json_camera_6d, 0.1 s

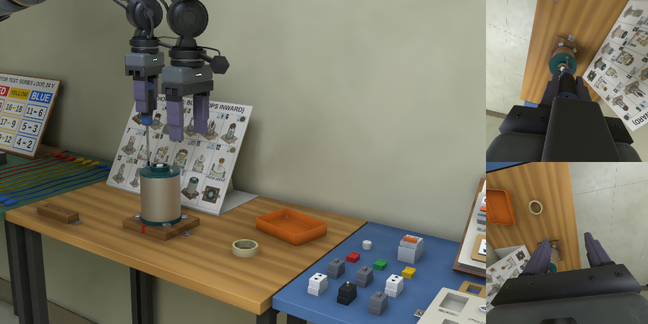R -103 -60 1052, -1 96 27, -56 22 -80, 62. L -225 -131 1285, -2 96 27, 37 -25 89, 30. Base. Camera 514, 1 -96 -27
{"right": {"position": [-0.103, -0.060, 1.052], "rotation": [0.828, 0.163, -0.536, -0.560, 0.221, -0.799], "gripper": 0.062}, "left": {"position": [-0.225, -0.131, 1.285], "rotation": [-0.928, -0.122, 0.352, 0.372, -0.246, 0.895], "gripper": 0.030}, "base": [0.000, 0.000, 0.000]}

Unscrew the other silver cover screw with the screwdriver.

{"right": {"position": [-0.104, -0.060, 1.052], "rotation": [0.828, 0.163, -0.536, -0.560, 0.221, -0.799], "gripper": 0.062}, "left": {"position": [-0.224, -0.130, 1.284], "rotation": [-0.992, 0.009, -0.126, -0.123, -0.270, 0.955], "gripper": 0.001}, "base": [0.000, 0.000, 0.000]}
